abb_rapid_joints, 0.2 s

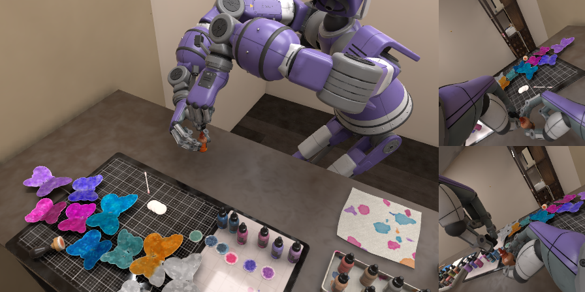R joints 134 3 -131 67 -136 -32 -40, 556 209 103, -50 77 -39, 84 54 0, 18, tips 15 30 124, 24 63 125, 6 64 125, -10 43 56. L joints -31 138 77 104 76 -100 102, 553 211 168, 0 0 -100, -70 -72 0, 5, tips 15 -33 124, 16 -61 126, 6 -44 64, -10 -42 57. Torso joints 372. Camera 654 823 659, -17 -71 -68, -97 24 0
T_ROB_R: MoveAbsJ [134.4,3.2,-130.8,67.1,-135.9,-32.3,-40.0], vmax, fine, tool0;
T_ROB_R: g_MoveTo 18.0;
T_ROB_R: Set_thumb [15.0,30.1,124.0];
T_ROB_R: Set_index [23.7,62.5,125.2];
T_ROB_R: Set_middle [5.6,63.7,125.0];
T_ROB_R: Set_ring [-10.2,43.2,55.9];
T_ROB_L: MoveAbsJ [-31.4,137.9,77.0,103.7,75.5,-100.3,101.5], vmax, fine, tool0;
T_ROB_L: g_MoveTo 4.8;
T_ROB_L: Set_thumb [15.3,-32.7,124.4];
T_ROB_L: Set_index [16.1,-60.6,126.0];
T_ROB_L: Set_middle [6.5,-44.5,64.2];
T_ROB_L: Set_ring [-10.0,-42.3,56.9];
Set_torso [372.2];

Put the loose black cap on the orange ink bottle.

T_ROB_R: g_MoveTo 3.4;
T_ROB_R: Set_thumb [18.1,55.5,114.4];
T_ROB_R: Set_index [21.7,50.3,120.7];
T_ROB_R: Set_middle [5.6,52.4,120.2];
T_ROB_R: Set_ring [-10.2,43.3,56.0];
T_ROB_L: MoveAbsJ [-31.5,137.8,77.0,103.7,75.5,-100.2,101.4], vmax, fine, tool0;
T_ROB_L: g_MoveTo 0.0;
T_ROB_L: Set_thumb [16.2,-39.2,122.7];
T_ROB_L: Set_index [15.8,-54.4,124.0];
T_ROB_L: Set_middle [6.5,-44.5,66.4];
T_ROB_L: Set_ring [-10.0,-41.9,59.1];
